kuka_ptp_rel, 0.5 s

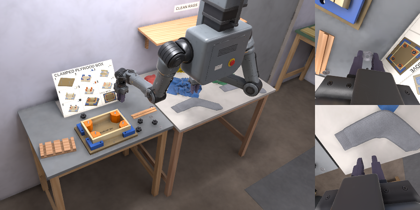R joints -32 12 -18 128 5 -94 30, 231 -180 167, 0 0 -100, -23 -97 0, 22. L joints 13 -4 -1 71 29 -83 78, 499 246 81, 1 0 -100, 97 26 1, 25. Torso joints 686. Base. Camera -902 1095 1420, 59 -50 -64, -59 -80 8

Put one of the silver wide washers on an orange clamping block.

R: PTP_REL {A1 0.05, A2 -0.02, A3 0.01, A4 -0.03, A5 0.00, A6 -0.01, A7 -0.02}
L: PTP_REL {A1 -17.42, A2 4.23, A3 2.81, A4 24.41, A5 2.62, A6 -7.97, A7 -6.13}
L: GRIP(0.5)
